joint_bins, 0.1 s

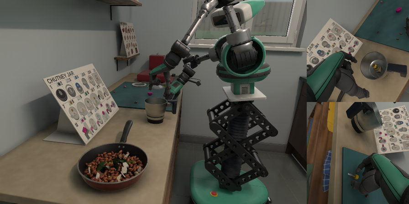R joints 73 29 -91 123 28 -73 38, 398 49 827, 26 -19 -95, 57 82 -1, 14, tips 15 27 124, 15 68 125, 6 43 74, -10 41 66, -21 39 60. L joints 168 -3 145 125 -102 -45 -117, 432 336 983, 1 1 -100, -90 43 -1, 60, tips 15 4 124, 15 -98 125, 7 -43 74, -10 -40 66, -21 -40 60. Torso joints 225. Base. Camera 300 1293 1244, 15 -94 -32, -98 -17 3

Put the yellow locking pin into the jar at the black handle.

126 135 135 123 150 142 121 36 128 128 128 128 128 128 128 128 128 128 128 128 128 128 128 128 128 128 128 128 128 128 159 128 128 128 128 128 128 128 128 128 128 128 128 128 128 128 128 128 128 128
